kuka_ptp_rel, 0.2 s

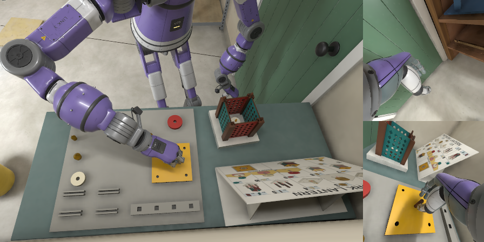R joints 82 72 -80 109 87 -30 -18, 476 -223 889, 9 10 -99, 66 74 14, 22, tips 15 28 125, 24 65 126, 7 65 125, -10 40 66. L joints 31 35 -96 62 -17 -55 158, 168 302 471, -5 -6 -100, -64 -77 8, 40, tips 15 -19 124, 21 -74 125, 4 -74 125, -12 -75 122. Torso joints 450. Base. Camera 682 -299 1572, -41 22 -89, 43 90 2

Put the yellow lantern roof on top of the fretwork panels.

R: PTP_REL {A1 -1.05, A2 -0.57, A3 -0.30, A4 -0.88, A5 -0.28, A6 1.12, A7 -0.61}
R: GRIP(22.1)
L: GRIP(40.2)
